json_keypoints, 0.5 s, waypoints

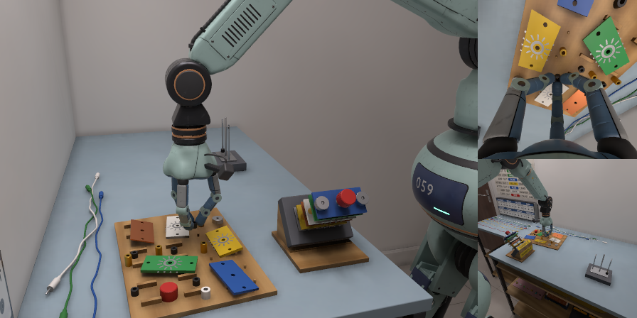R 598 -38 57, 0 0 -100, 100 2 0, 6, tips 0 -13 147, 11 8 147, -6 3 146. Base. Camera 708 654 405, -26 -91 -32, -96 28 0
{"arm": {"points": [597.5, -38.4, 176.7, 584.7, -38.1, 56.6, 611.0, -37.6, 56.7], "thumb": [0.0, -13.4, 146.8], "index": [10.9, 7.6, 146.7], "middle": [-6.0, 3.2, 146.0]}, "base": [0.0, 0.0, 0.000]}

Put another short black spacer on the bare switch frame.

{"arm": {"points": [523.0, -214.7, 230.4, 513.9, -216.5, 110.4, 532.6, -209.6, 110.5], "thumb": [0.0, -10.9, 145.6], "index": [6.9, 3.7, 144.7], "middle": [-4.1, 2.3, 145.1]}, "base": [-0.2, 0.0, 0.000]}
